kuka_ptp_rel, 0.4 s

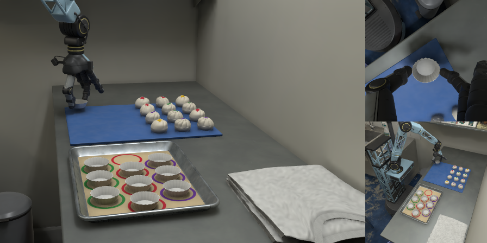R joints -27 18 18 119 -8 42 -6, 467 371 54, 2 3 -100, 58 82 3, 65, tips 0 -46 176, 30 118 162, 0 43 178, -30 120 161. Torso joints 383. Base. Camera 367 -1397 523, 26 92 -30, 96 -27 3

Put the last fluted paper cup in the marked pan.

PTP_REL {A1 0.61, A2 -2.30, A3 0.54, A4 -1.59, A5 1.24, A6 3.81, A7 -1.07}
GRIP(62.1)
SET_index({index_x 0.0, index_y -1.1, index_z 0.8})
